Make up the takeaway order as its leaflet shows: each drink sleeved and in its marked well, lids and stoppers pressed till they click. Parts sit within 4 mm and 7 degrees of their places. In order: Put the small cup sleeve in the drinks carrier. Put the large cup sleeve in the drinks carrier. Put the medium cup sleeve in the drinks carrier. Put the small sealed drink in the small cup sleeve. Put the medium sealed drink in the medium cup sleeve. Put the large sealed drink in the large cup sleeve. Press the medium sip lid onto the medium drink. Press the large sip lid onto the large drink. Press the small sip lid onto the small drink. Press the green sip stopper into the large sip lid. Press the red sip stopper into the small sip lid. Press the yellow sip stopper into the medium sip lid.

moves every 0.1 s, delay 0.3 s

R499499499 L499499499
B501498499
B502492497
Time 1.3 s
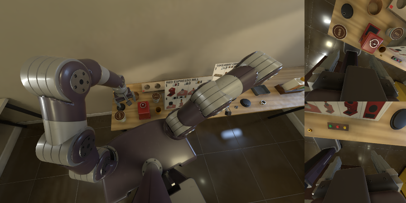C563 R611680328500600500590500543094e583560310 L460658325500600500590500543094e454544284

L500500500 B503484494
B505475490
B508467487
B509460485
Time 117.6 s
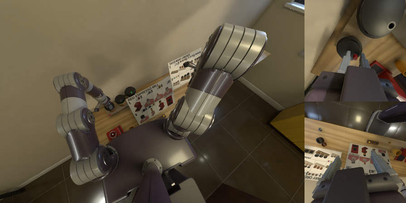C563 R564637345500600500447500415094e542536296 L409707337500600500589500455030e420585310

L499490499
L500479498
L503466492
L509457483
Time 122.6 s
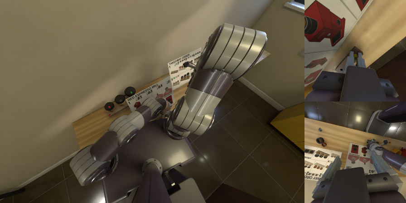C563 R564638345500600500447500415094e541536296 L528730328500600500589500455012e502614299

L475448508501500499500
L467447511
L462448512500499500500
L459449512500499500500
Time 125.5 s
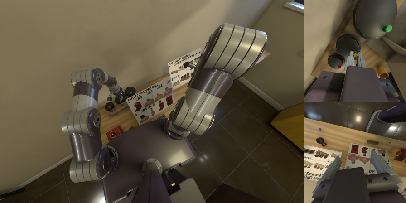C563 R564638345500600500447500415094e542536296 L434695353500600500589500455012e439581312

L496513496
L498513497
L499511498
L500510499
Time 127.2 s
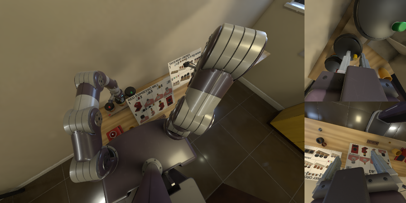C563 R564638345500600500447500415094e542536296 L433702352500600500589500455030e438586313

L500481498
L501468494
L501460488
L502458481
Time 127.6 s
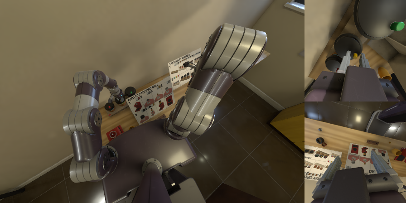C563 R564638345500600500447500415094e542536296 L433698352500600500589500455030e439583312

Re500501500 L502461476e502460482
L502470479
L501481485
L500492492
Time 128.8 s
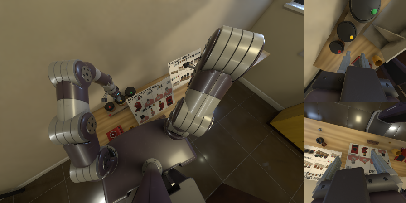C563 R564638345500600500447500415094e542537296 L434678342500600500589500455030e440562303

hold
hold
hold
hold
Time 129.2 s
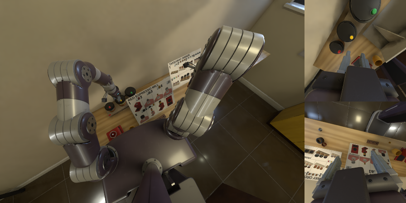C563 R564638345500600500447500415094e542537296 L434678342500600500589500455030e440563302

hold
hold
hold
hold
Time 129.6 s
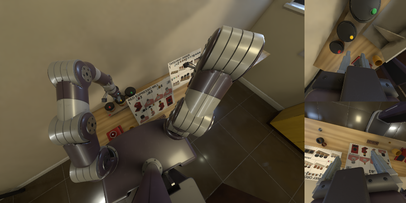C563 R564638345500600500447500415094e542537296 L434678342500600500589500455030e440562303

done
